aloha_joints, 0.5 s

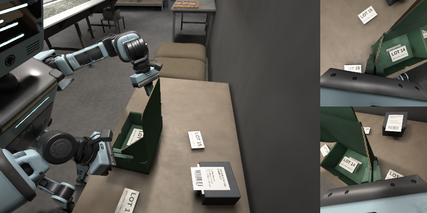R joints 153 41 -108 110 -97 47 41, 604 -104 157, 57 40 -72, 58 -82 0, 2. L joints 138 39 -83 90 94 -84 17, 620 173 173, 31 -22 -92, -58 -82 0, 2. Torso joints 276. Base. Camera 772 -350 625, -16 72 -68, 98 20 -3
[2.416, 0.678, -1.445, 1.571, 1.639, -1.468, 0.305, 0.02, 2.670, 0.722, -1.887, 1.918, -1.699, 0.828, 0.714, 0.02, 0.276, 0.000, 0.000, 0.000]

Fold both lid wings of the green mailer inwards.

[2.460, 0.615, -1.495, 1.637, 1.536, -1.516, 0.793, 0.03, 2.660, 0.560, -1.838, 1.960, -1.929, 1.125, 1.309, 0.03, 0.276, 0.000, 0.000, 0.000]
